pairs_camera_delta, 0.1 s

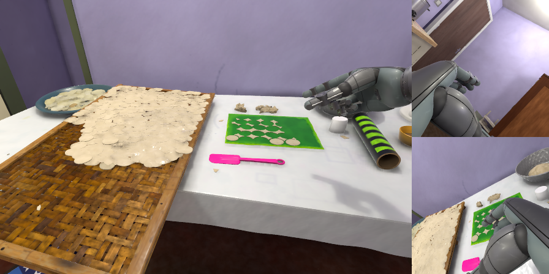R 225 -84 517, -87 27 42, 33 -32 89, 78, tips 18 -11 147, 18 117 149, 7 52 89, -12 47 79, -25 46 71. L -168 339 -178, -77 -31 56, 62 -16 77, 114, tips 18 13 147, 25 -124 148, 5 -124 149, -15 -125 145, -33 -123 122. Camera 412, -1 -86 -51

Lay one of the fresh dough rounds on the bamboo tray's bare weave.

R: position x=+4 y=+4 z=+19 rotation rx=+0.1 ry=+0.8 rz=-3.8 grip=-13 thumb thumb_x=+0 thumb_y=+11 thumb_z=+1 index index_x=+0 index_y=-9 index_z=+0 middle middle_x=+0 middle_y=+0 middle_z=+0 ring ring_x=+0 ring_y=+0 ring_z=-1 little little_x=+0 little_y=+0 little_z=+0 | L: position x=+0 y=+0 z=+0 rotation rx=+0.1 ry=+0.0 rz=+0.1
